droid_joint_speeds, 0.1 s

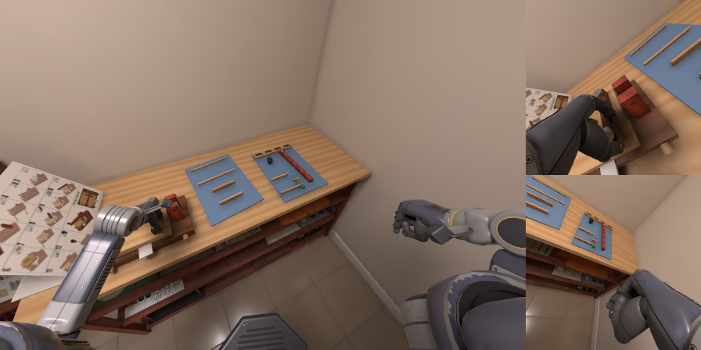R joints 106 42 -53 129 65 -105 -7, 305 -394 260, -1 0 -100, 100 1 -1, 0, tips 21 44 80, 17 48 124, 6 44 75, -10 40 66, -22 38 59. L joints 83 40 -85 106 21 -75 38, 473 342 119, 1 -3 -100, -92 -40 0, 32, tips 15 -25 124, 23 -69 125, 12 -75 127, -10 -40 64, -22 -40 57. Torso joints 690. Base. Camera 114 -13 703, 70 -6 -72, -9 -100 0

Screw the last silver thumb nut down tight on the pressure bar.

[0.02, 0.00, 0.01, 0.02, 0.01, -0.01, 0.00, 1.00, 0.000, 0.000, 0.000, 0.000, 0.000, 0.000, 0.000, 0.000, 0.000, 0.000, 0.000, 0.000, 0.000, 0.000, 0.000, 0.03, 0.00, -0.01, 0.02, 0.01, 0.00, -0.01, 0.78, 0.000, 0.000, 0.000, 0.001, 0.011, 0.000, 0.000, 0.000, 0.000, 0.000, 0.000, 0.000, 0.000, 0.000, 0.000, 0.000, 0.000, 0.000, 0.00]
